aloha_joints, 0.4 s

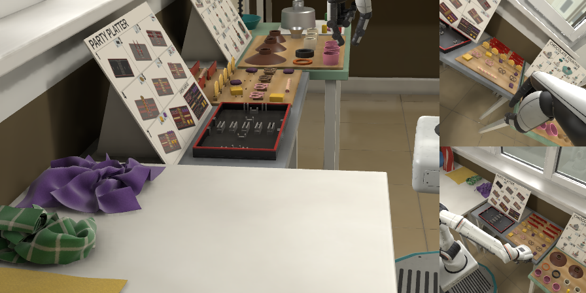R joints 63 0 116 24 63 -103, 384 -353 841, -1 0 -100, 100 2 -1, 5, tips 22 47 176, 22 85 178, 9 62 106, -14 57 94, -31 55 84. Torso joints 307. Base. Camera 168 1582 1266, 27 -89 -35, -96 -28 -4
[1.096, 0.001, 2.030, 0.420, 1.104, -1.801, 0.04, 0.022, 0.047, 0.176, 0.022, 0.085, 0.178, 0.009, 0.062, 0.106, -0.014, 0.057, 0.094, -0.031, 0.055, 0.084, 0.307, 0.000, 0.000, 0.000]

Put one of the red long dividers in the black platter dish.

[0.874, 0.031, 2.017, 0.481, 0.934, -1.603, 0.04, 0.022, 0.047, 0.176, 0.022, 0.085, 0.178, 0.009, 0.062, 0.106, -0.014, 0.057, 0.094, -0.030, 0.056, 0.084, 0.307, 0.000, 0.000, 0.000]
